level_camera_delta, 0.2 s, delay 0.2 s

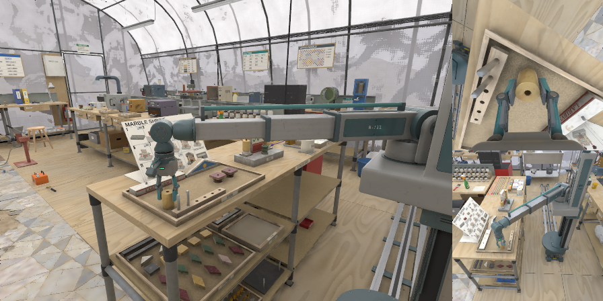R -203 376 769, 0 100 0, -98 0 18, 42. Base. Camera 1294, 0 27 96, 100 0 0

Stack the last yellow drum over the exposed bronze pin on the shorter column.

R507482511500500500489 B500500500
